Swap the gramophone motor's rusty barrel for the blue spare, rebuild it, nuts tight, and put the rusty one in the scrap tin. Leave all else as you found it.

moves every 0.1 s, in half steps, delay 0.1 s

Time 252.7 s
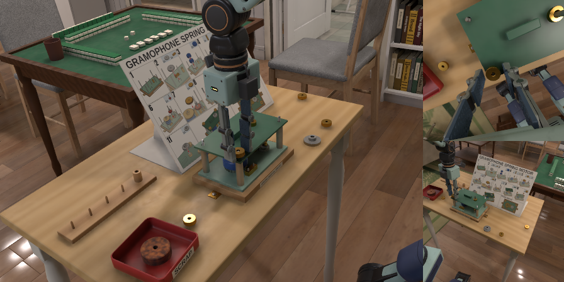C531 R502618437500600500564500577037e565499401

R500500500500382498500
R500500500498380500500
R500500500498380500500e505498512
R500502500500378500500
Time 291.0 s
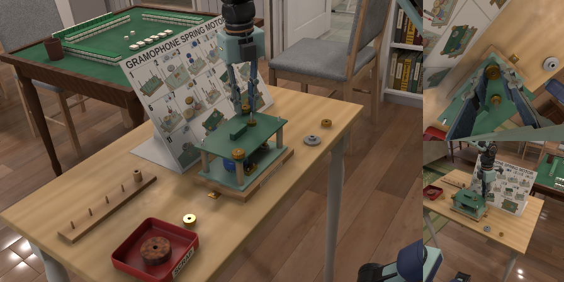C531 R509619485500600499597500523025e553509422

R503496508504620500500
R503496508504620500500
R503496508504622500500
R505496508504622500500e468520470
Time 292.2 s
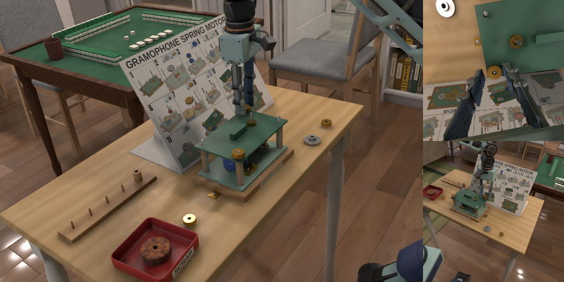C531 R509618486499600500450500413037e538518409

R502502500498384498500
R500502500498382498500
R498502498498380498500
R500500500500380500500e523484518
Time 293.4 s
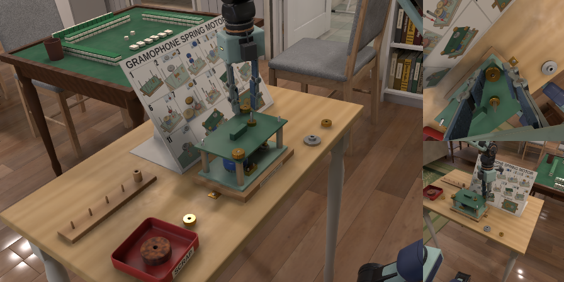C531 R509619486500600500588500548037e554509424

R500500500498380500500
R500500500498380498500
R500500500498380498500
R500500500498380500500e515498515
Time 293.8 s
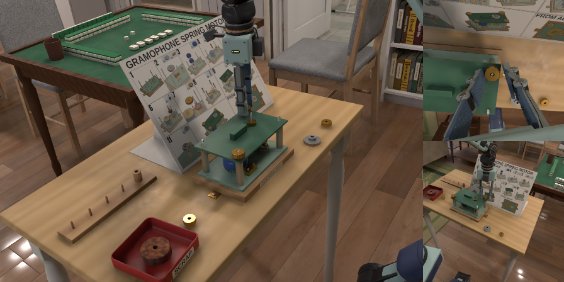C531 R509618486500600500518500598037e559507428

R500500500498380500500
R500502498498380500500
R500502500500380500500
R500500500500380500500
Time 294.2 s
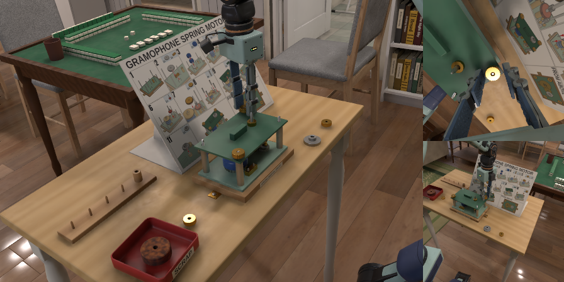C531 R509618486500600500434500575037e563507432

R500500498498380498500
R500500500498382498500
R500502500498382500500
R500500500500388500481
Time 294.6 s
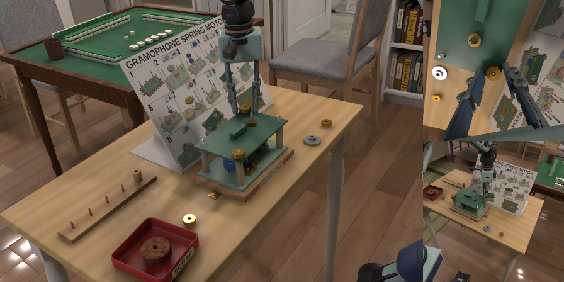C531 R509619486501600500400501495037e567507436

R500500500500430500500
R500500500500472500500
hold
hold
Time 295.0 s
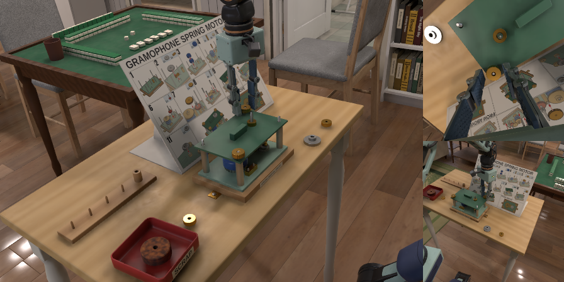C531 R509619486500600500417501444037e570507439

hold
hold
hold
R500500500500500500492
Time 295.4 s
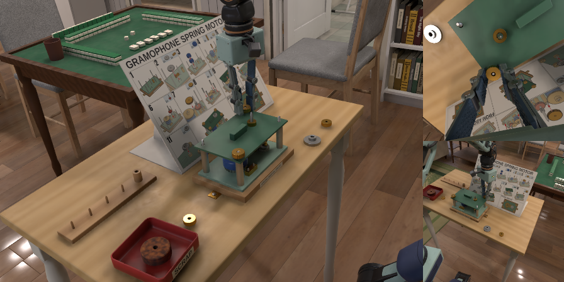C531 R509619486500600500418500443025e570507439

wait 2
R502500502500550500500
R502500502500600500500
R502500502502620500500
R500498500502622500500
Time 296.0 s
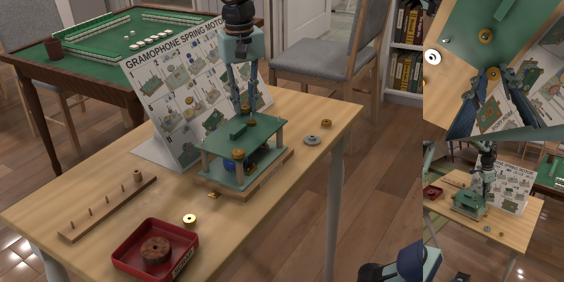C531 R509619486500600500401500487025e568507438

R500498500502620500500
R500498502502618500500
R500498502502620500500e476500476
R500498502502620500500
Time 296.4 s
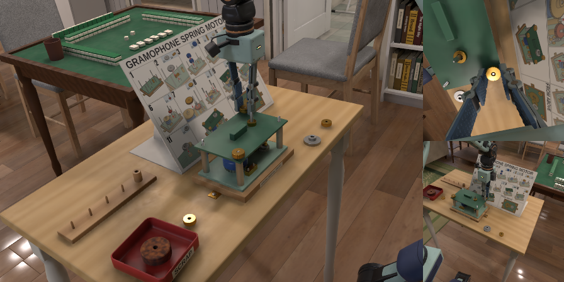C531 R509619486500600500428500570025e564507433

R500498502502620500500
R500498502502622500500
R500498502504620500500
R500498504504622500500
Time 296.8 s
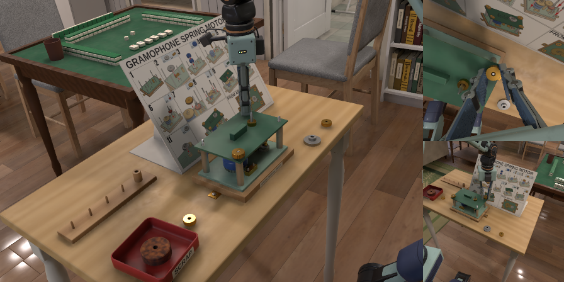C531 R509619486500600499510501599025e560507429

R500498504504620500500
R500496504504620500500
R500496504504620500500
R500496506504620500500
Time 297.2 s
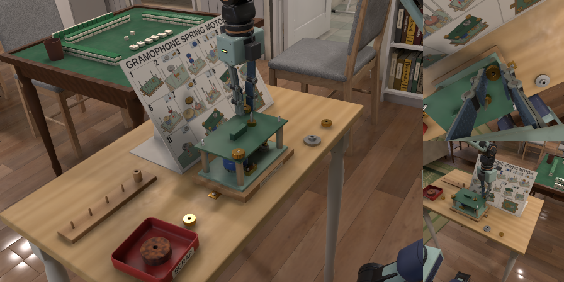C531 R509619486500600499585500553025e556508425

R500496506504620500500e474510474
R500496506504620500500
R502496506504620500500
R502496506504620500500
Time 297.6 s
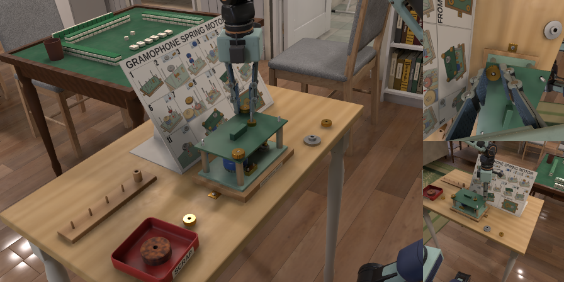C531 R508619486500600499595500467025e550510420

R502494506504620502500
R502494506504618502500
R502494506504620500500e468520470
R504494506504620500500
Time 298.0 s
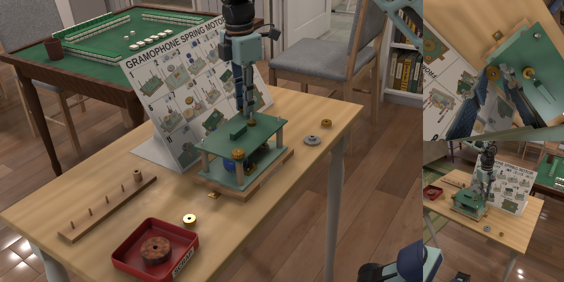C531 R508619486500600499533499406025e545513415

R504494506504618500500
R504494504504614500512
R504492504504572498500
R502494504502520498500
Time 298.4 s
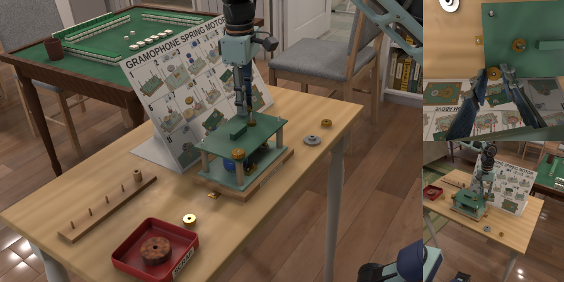C531 R509619486499600499453499412031e539518410

R500502500500456498500
R500504500500406498500
R500500500500384500500
R500500500498380500500
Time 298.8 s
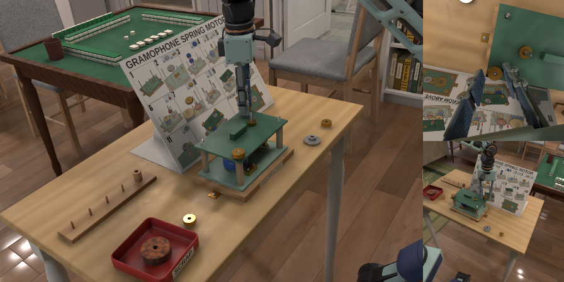C531 R509619486500600500493500400037e540517411

R500500498498382498500e525482520
R500500500500380498500
R500500500498378500500
R500500500498380500500
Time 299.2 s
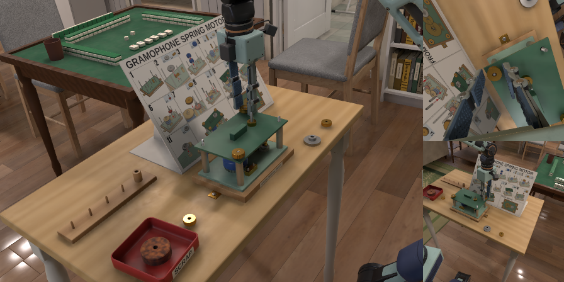C531 R509619486500600500574500433037e546512416

R500500500498382500500
R500502498498382498500
R500500500500380498500
R500500500500380500500e519494517
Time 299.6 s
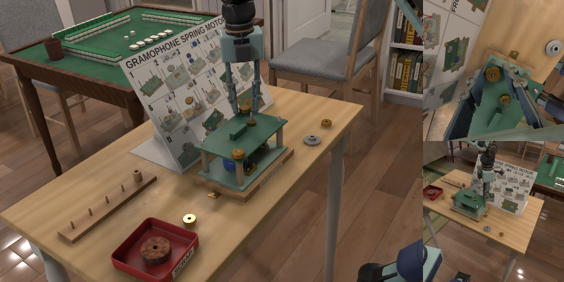C531 R509619486500600500599500515037e552509421

R500500500498380500500
R500502500498380498500
R500500500498382498500
R500500500498380500500
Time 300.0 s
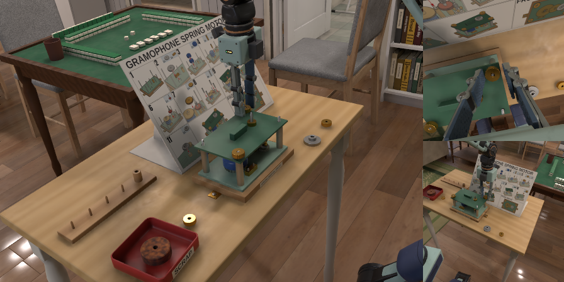C531 R509619486500600500549500587037e557508425

R500500500498382500500
R500500500500382500500
R500500500500380500500
R500500498498380498500
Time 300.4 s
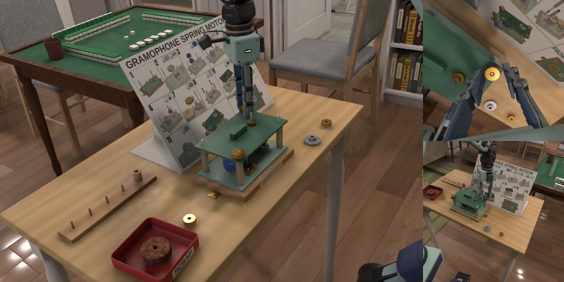C531 R509619486500600501462499593037e561507430

R500500500498382498500
R500502500498382500500
R500502500498380500500e515500515
R500500498500388500479
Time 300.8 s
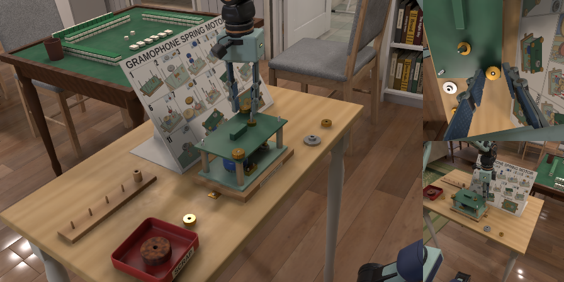C531 R509619486500600500404500528037e566507435

R498500498500428500500
R500500500500482500500
R500500502500546500500
R500500502500594500500
